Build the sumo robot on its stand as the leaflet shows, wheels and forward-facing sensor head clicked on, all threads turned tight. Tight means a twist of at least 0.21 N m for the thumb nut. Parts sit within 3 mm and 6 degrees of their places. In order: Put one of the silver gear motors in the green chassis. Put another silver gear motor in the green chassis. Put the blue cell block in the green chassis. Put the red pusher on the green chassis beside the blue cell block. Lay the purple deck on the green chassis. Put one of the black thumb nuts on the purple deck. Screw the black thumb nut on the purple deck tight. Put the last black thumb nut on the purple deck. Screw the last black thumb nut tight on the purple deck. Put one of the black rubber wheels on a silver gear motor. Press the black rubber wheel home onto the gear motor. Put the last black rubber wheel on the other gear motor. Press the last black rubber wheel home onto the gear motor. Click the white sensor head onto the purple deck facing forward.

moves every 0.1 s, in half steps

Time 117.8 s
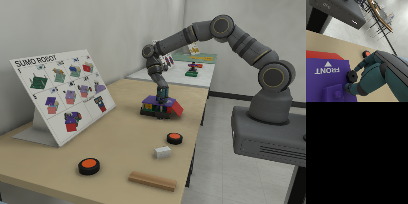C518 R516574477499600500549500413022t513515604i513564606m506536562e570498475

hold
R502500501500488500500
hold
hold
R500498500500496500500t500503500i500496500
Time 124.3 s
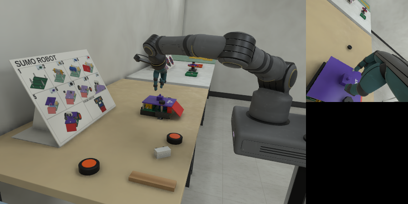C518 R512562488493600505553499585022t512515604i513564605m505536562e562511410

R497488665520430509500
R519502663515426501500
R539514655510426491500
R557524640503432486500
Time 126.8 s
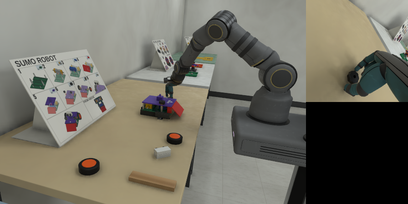C518 R529591541500600500471500596024t513514604i513565605m505537563e564496460

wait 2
Rt500505500i500496500
hold
Ri500496500
Rt500504500i500496500
Ri500496500
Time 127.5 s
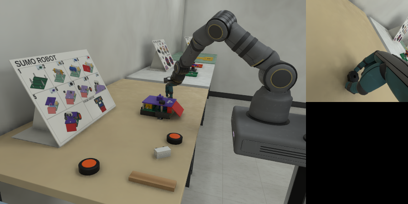C518 R529591541500600500471500596016t513519604i513560605m506537563e564496460

Rt500503500i500496500
Rt500503500i500496500
Rt500501500i500498500
Rt500508498i501491498m500500499
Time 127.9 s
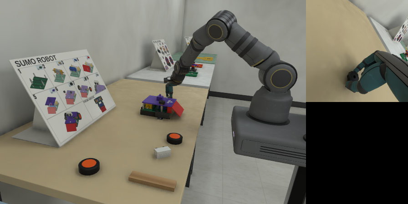C518 R529591541500600500471500596013t513521604i513557605m506537563e564496460

Rt501518494i502482494m500500497
Rt502526491i504475490
Ri504476490m500500497
R500486500500496500500t502525491i504475490m500500497
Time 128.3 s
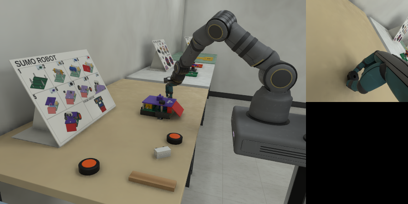C518 R529591541500600500471500596010t513523604i516555605m506537559e564496460

R497462501500492500500
R484444498508480503500t504525490m500500497
R460440492519462505500t507525490
R443448486530448505500t510525491i497476489m500500497
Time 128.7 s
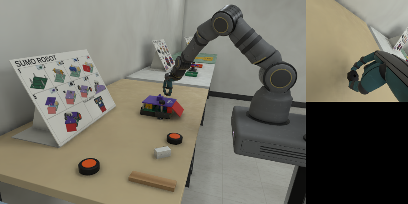C518 R526583540498600506458494591008t508525603i520554605m506537556e568491460

R438460484535442504500
R437468479534438500500t511525490i498475488m500500498
R441472476533434497500i502476490m500501498
R445474471532430493500
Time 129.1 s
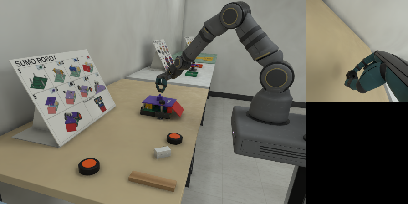C518 R516578537494597524430479568011t517523604i516555605m506537553e577486466

R450476469530428488500
R457478467527428484500t501526489
R465482468523430483500
R473482469520434482500
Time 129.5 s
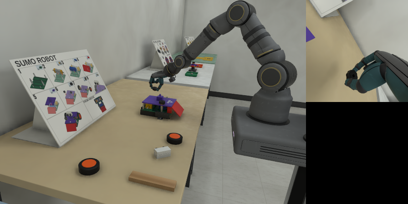C518 R510575533491594534409478536011t517523604i517555605m506538553e585484474

R480484473516440480500t501525490i501475489
R484486473511444481500
R487486476509448480500
R490484475509446480500
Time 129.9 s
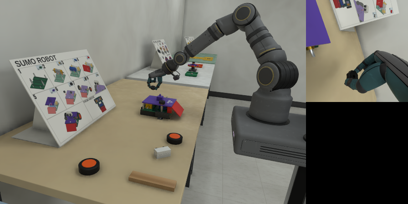C518 R507573528489592538401489499010t518523604i512555605m506538553e594486482

R493482474510444478500e553536558
R495482468509438476500
R498480465506432472500t499525490i505476490
R501478462503426469500
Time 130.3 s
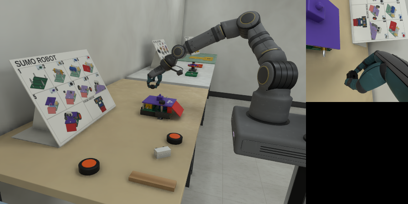C518 R506570523489591539407504464010t518523604i512555605m506538553e602493492

R506478462501424468500
R511478459498422470500
R516480457497422469500t498525490
R520482456492422469500
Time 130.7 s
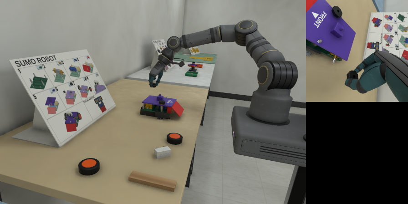C518 R508566516489593534432518429010t516523604i512555605m506538553e602501498

R525484456490422469500
R531486456488420470500
R534486455485420471500
R539488457480422473500
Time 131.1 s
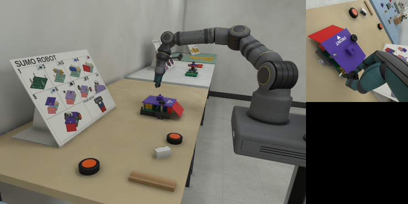C518 R513564509492597524474521406010t515523604i512555605m506538553e595506499

R544490456475422476500
R547500458472424477500
R549510460471424481500
R541526468474434484500
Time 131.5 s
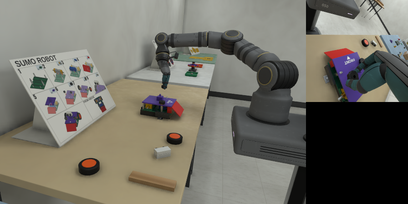C518 R521564502497600506518507402010t515523604i512555605m506538553e589511498

R527542478483452489500
R515544488491472495500
R506530496t499525490i505475489
R503514499
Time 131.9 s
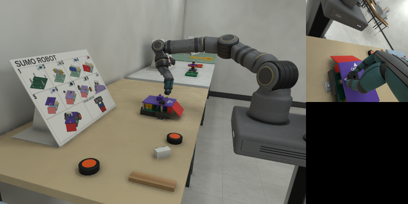C518 R523571499500600500534500406010t513523604i512555605m506538553e585516499

R500504500
hold
hold
R500502500
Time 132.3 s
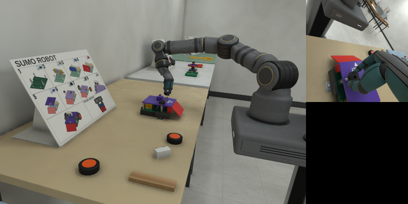C518 R523571499500600500534500406010t511523604i512555605m506538553e585516499

R502504501
R502508501
R502510501t505525491
R500512500
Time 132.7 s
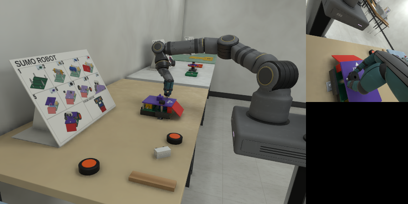C518 R524572499499600500534500406011t511523604i512555605m506538553e585516499

R500512500
R500510500
R500510500498508499500e506512507
R500506500500548500500
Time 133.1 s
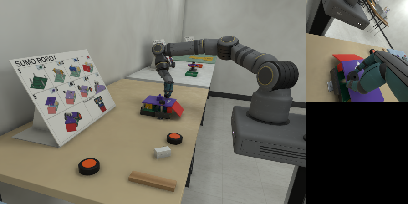C518 R524574499500600500533500406011t513522604i513554605m506538553e586517499

R499504497500594500500
R499502497500628500500
R499502497498646499500
R497502497498652499500
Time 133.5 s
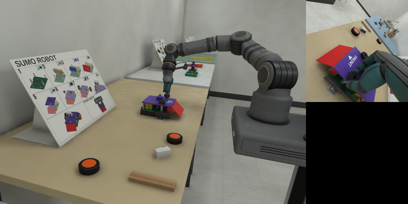C518 R523574499500600501465501406011t513522604i513554605m506538553e600511502

R497502497498654499500e605414470
R496502499497654501500
R496502499497652501500t502527489i504477490
R497504497499650502500
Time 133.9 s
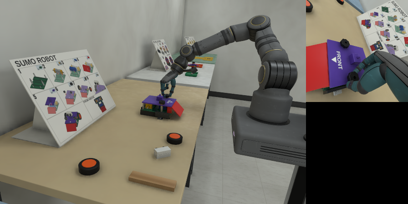C518 R523574499501600500406501465011t511522604i515553605m506538553e614495495

R499506497500644500500
R498504499501618503500t508527490i501479491
R497500501501586503500
R499500504501562503500t515526491
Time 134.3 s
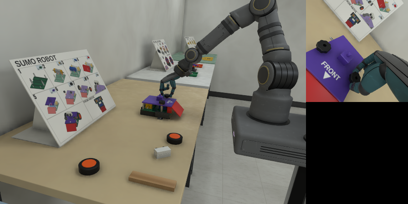C518 R523574499501600500404501527011t506522603i514553604m506538553e604477474

R499502504502550501500
R499502502502544501500
R498502499500542500500
R499502497500542500500e457494431
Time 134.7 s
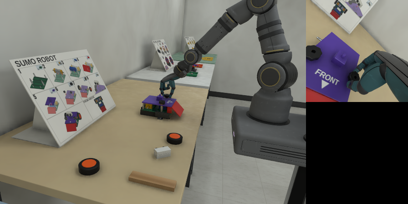C518 R523574499501600500414501551011t512522604i513554605m506538553e596474461

R499502497500544500500
R498502499500546500500
R498502499500548500500
R497500501502548501500e460510436
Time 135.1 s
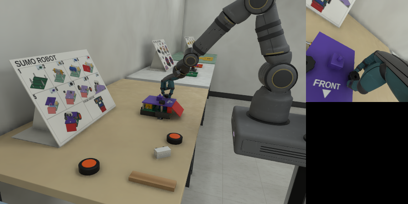C518 R523574499500600499427501569010t512523604i513555605m506538553e590474450

R496500500503550499500
R496500500503550499500
R496502500503568499500
R496502500503598499500e443534445
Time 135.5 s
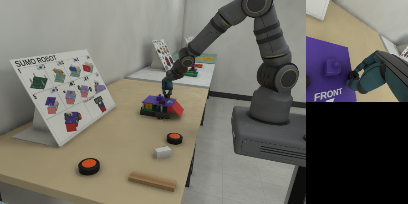C518 R523574499500600499456501590011t514523604i513555605m506538553e584476441

R495500502503626499500
R497500503503642499500
R497502501503650499500
R498502499500652500500
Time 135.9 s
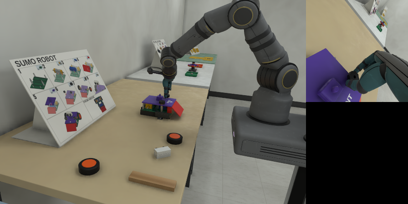C518 R523574500500600500533500595011t515523604i513555605m506538553e572484435

R498502499500652500500
R500502500500652500500
R499502497499626497500
R499502497499580497500
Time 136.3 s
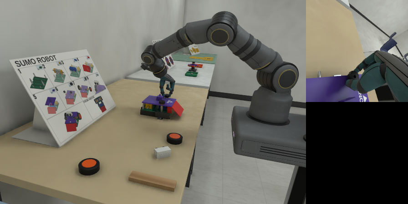C518 R523574500500600500590500543011t515523604i513555605m506538553e559498440

hold
hold
Rt502525490i504475490
hold
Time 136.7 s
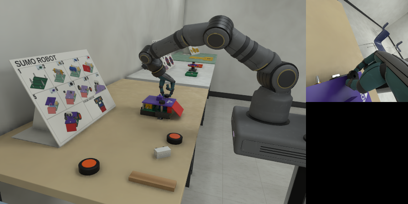C518 R523574500500600500594500534010t516523604i513555605m506538553e557501443

Rt501519493i502481493
R499500502t501507498i500493498
R499498502500492500500t501499500i499500500
R498492499499452502500t501499500i500501500
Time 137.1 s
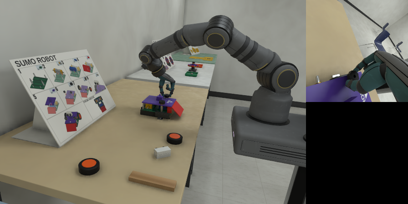C518 R523574500500600500593500537013t515522604i514557605m506538553e557501443

R499486497499408502500t501498500i499501500
R499482497500372500500t500498500i499502500
R501484498500356500500t500494500i500504500m500500501
R501490498501350498500t499494500i500506499m500499505
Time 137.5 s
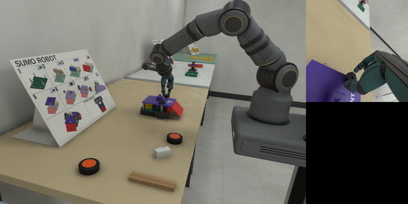C518 R523572500500600500549500587018t515518604i513561606m506538553e567490435

R501496498500350500500t498496500i500503499m500498506
R500500496500352500500i500501500m500499506
R500502496500356500500m500500505
R500500496500382500500t499500500
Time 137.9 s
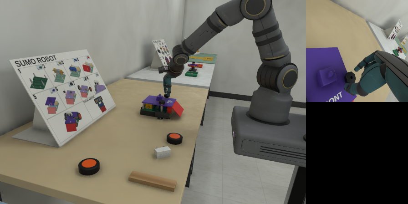C518 R523572500501600500469501595021t514515604i513563605m506536561e582478437

R499500497499412502500
R498498499499434502500m500500501
R500500500499444502500
R499500502499448502500
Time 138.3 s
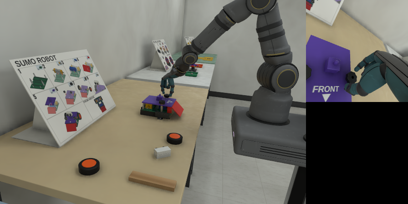C518 R523572499501600499434501575021t513516604i513563605m506536562e589474445

R501500503500450500500
R499498502502454501500
R499498502502456501500
R499498502500458500500e538502559
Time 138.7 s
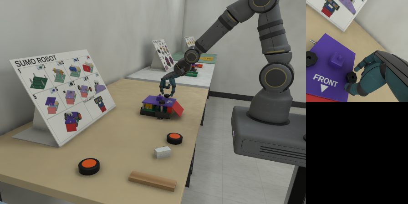C518 R523572499501600500417500556021t513516604i513563605m506536562e595473455

R499498502499458502500
R499496502499458502500
R499496502499456502500e539512561
R497496501500450500500
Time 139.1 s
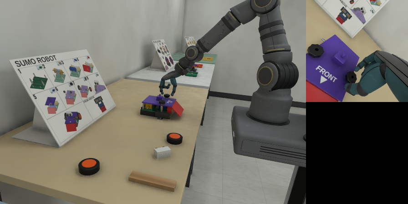C518 R523572499501600500406501535021t513516604i513563605m506536562e601474465

R498500499500422500500
R497498501499392502500e558562621
R499494504499368504500
R498492506499358504500
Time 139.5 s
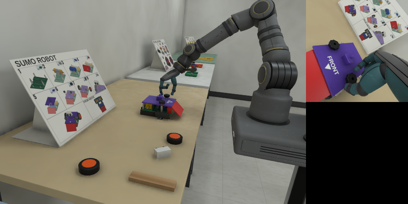C518 R523572499501600500401501486021t513516604i513563605m506536562e609482481

R500496506499354502500
R500502504499352502500
R501506503500352500500
R503512503500352500500
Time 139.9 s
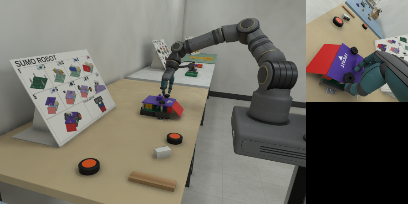C518 R523571500499600500452500412021t513516604i513563605m506536562e604499497

R502516501501352498500
R502518501501358498500
R501514498501398498500
R501508498501442498500
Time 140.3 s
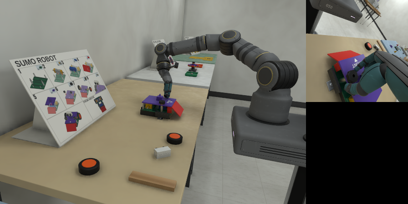C518 R523574500499600500521500402021t513516604i513563605m506536562e587511498

R501502498501478498500
R500500500
hold
hold
hold
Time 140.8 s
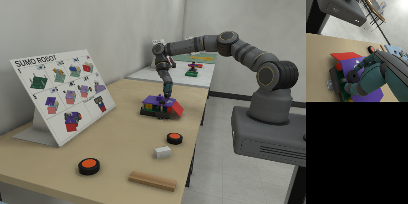C518 R523574500500600500527500404021t513516604i513563605m506536562e585513497

R500498500500492500500t500504500i500495500
R500498500501484498500
R500498500501488498500t500504500i500495500
R500500500500498500500t500504500i500495500
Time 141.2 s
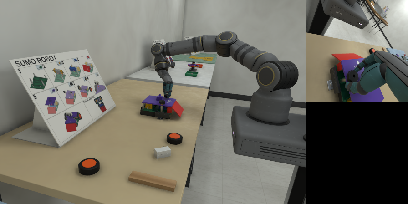C518 R523574500500600500533500405015t513519604i513558605m506536562e583513496

R500500500500512500500i500495500
R500500500500530500500t500503500i499500500
R500498500500566500500t500501500
R500500500500604500500t500508498i501489497m500500499
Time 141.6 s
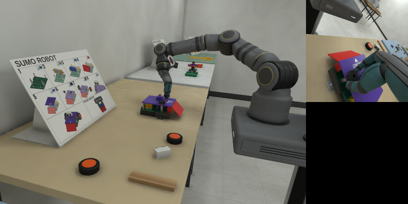C518 R523574500500600500511500401013t513521604i512558606m506536562e586511497

R502498501500630500500t501518495i503478493m500500498
R503498499500642500500t503526491i505472489m500500497e611426494
R502498501499648502500
R503498499499648502500t504526490i505474489m500500497
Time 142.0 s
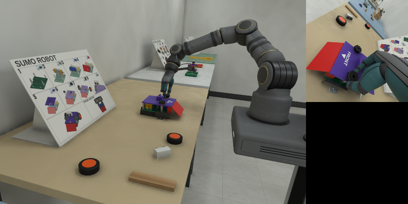C518 R523574500500600501446501416011t512522604i513554605m506536559e603500497

R503498499499648502500t504527490
R503500499499648502500m500500497
R503502499500644500500
R503502499500638500500
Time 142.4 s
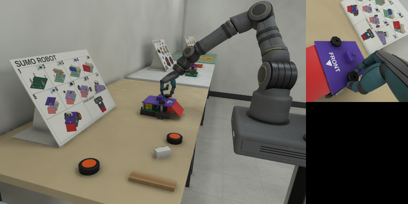C518 R523574500501600500400501493011t510522604i513554605m506536556e609484484

R503500499500612500500m500500497
R501498498501582503500
R501498498501558503500
R501500498501546503500t507526490m500501499
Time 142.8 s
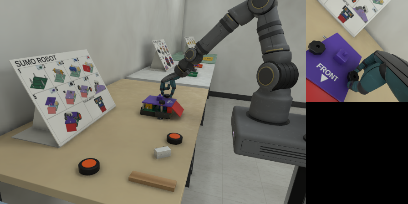C518 R523574500501600500408501539011t510522604i513555605m506536553e600475466

R499500497500542500500
R500500496500540500500
R500500496500540500500
R500500496500540500500e458502429
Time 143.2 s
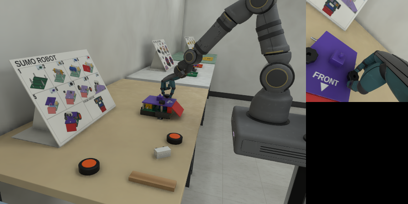C518 R523574500500600499420500560011t512523604i512555605m506537553e593474455

R499500497501544498500
R497500497501548498500e452514421
R497498497503552499500
R497498497503554499500e456522424
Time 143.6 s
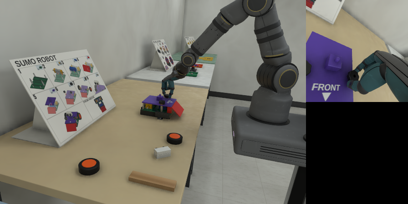C518 R523574500500600499439501579011t512523604i512556605m506537553e586475443

R497498497503556499500
R496498499503580499500
R496498499503608499500
R495498496503630499500
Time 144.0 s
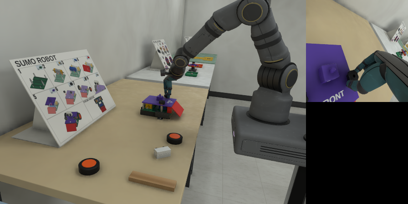C518 R524574500500600499482501598011t513523604i512555605m506537553e577481430

R493498495503642499500
R495498496503646499500
R495498496501646498500
R494500498501646498500
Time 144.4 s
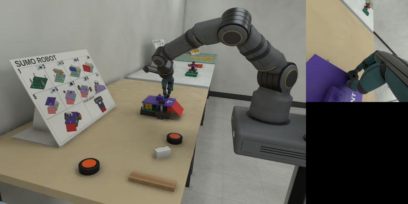C518 R523574500499600500560500580011t513523604i512555605m506537553e563497424

R496500499499642497500
R496500499499606497500
hold
hold
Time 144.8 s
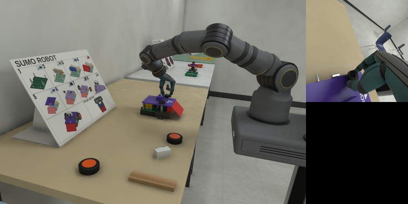C518 R523574500500600500593500537011t513523604i512556605m506537553e555507435

hold
R496498499500502500500
hold
hold
hold
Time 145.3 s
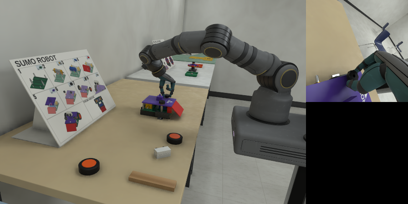C518 R523574499500600500594500535011t513523604i512556605m506537553e554508435

Rt502514496i502484495
R496496499500490500500t500501500i500498500
R496490499500450500500t500499500i500501500
R497486501500404500500t500498500i500501500
R498484499498366499500t500498500i500501500
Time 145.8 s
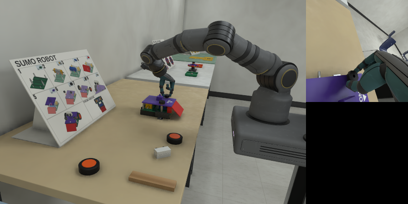C518 R523573500499600500584500554014t513522604i512559606m506537553e557504431

R501484498499350497500t500497500i500501500
R501490498501344498500t500494500i501505499m500499503
R501496496501342498500m500499506
R501500496501342498500i501503499m499499507
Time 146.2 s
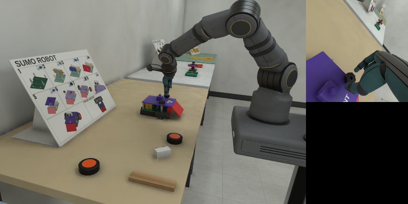C518 R523571500500600499515501599020t513517604i513563605m506536556e571488424

R500502496500348500500i500501500
R499500497501378503500m500500504
R496498499501414503500
R498496499501440503500
